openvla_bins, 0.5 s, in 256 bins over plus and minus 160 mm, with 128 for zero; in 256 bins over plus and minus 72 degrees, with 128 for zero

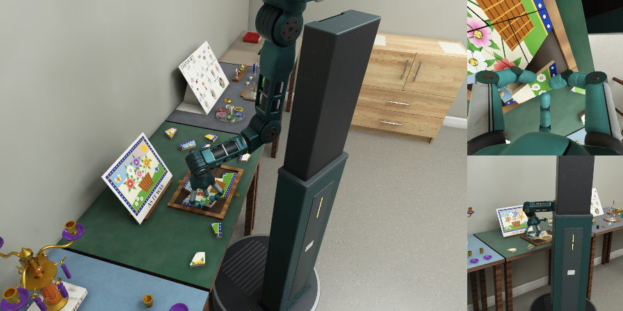R -96 173 1246, 18 80 57, 27 51 -82, 30, tips 0 -26 137, 13 8 131, -24 14 137. Base. Camera 952, 2 -79 -62

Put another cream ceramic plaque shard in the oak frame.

154 122 141 128 111 114 26 128 128 128 128 128 128 129 128 128 128 128 128
